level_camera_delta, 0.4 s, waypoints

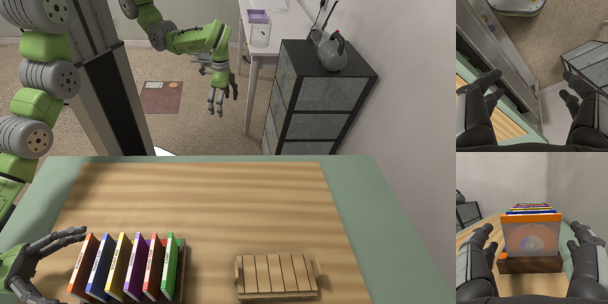R -316 551 153, 100 0 4, 4 1 -100, 126, tips 18 -72 146, 18 71 147, -18 72 147, -18 -72 147. L 5 560 749, 10 99 -4, 47 -1 88, 100, tips 18 59 147, 18 -58 147, -18 -59 147, -18 59 147. Base. Camera 662, 3 75 67, 100 -4 0

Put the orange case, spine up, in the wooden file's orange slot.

R484461557500500500500t500500500i500500500m500500500r500501500 L500500500500500500501t500500500i500500500m500500500r500500500 B500500500
